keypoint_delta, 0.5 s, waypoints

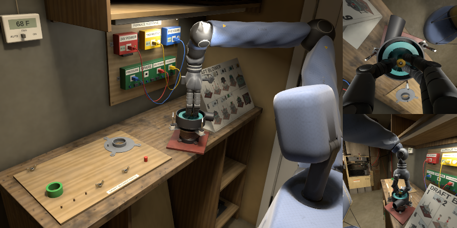R 103 507 1127, 0 100 0, 4 0 -100, 11, tips 0 -18 176, 15 15 177, -15 16 178. Base. Camera 654, 2 42 91, 100 -4 0

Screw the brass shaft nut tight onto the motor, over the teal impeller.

R501500499518499480484499518t500513494i500491496m500489496 B500500500
